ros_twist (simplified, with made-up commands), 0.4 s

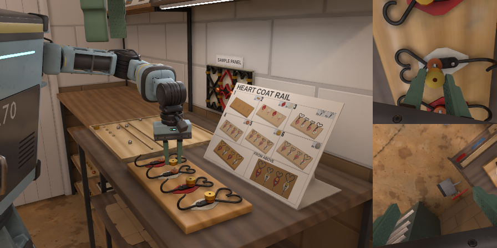R 380 -336 458, 0 0 -100, 0 100 0, 110. L 438 205 68, 0 1 -100, -99 -12 0, 27. Base. Camera 454 -714 457, 3 96 -29, 100 -4 -2

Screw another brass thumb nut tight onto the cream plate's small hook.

right_twist: {linear: {x: 0.000, y: 0.000, z: 0.000}, angular: {x: 0.00, y: 0.00, z: 0.00}}
right_gripper: {position: 0.110}
left_twist: {linear: {x: 0.009, y: -0.016, z: -0.005}, angular: {x: 0.00, y: 0.00, z: 0.00}}
left_gripper: {position: 0.016}
cmd_vel: {linear: {x: 0.000, y: 0.000}, angular: {z: 0.000}}
